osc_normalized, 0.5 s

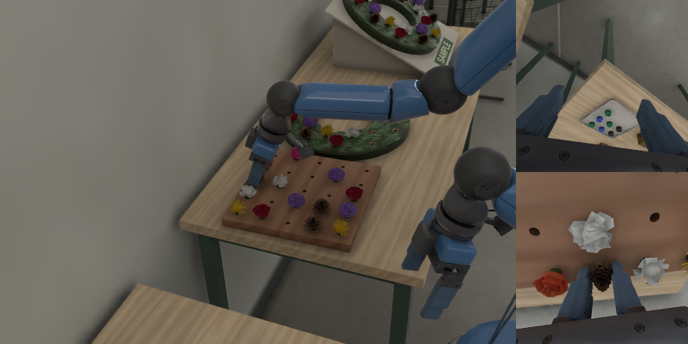R 687 -344 788, 32 -13 -94, 37 93 0, 28. L 454 137 887, 30 0 -95, 0 100 0, 94. Base. Camera 716 800 1618, -2 -81 -58, -99 8 -7

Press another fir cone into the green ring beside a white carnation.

[-0.131, -0.052, 0.289, 0.000, -0.001, -0.007, 0.47, 0.000, 0.000, 0.000, 0.000, 0.000, 0.000, -1.00, 0.000, 0.000, 0.000]
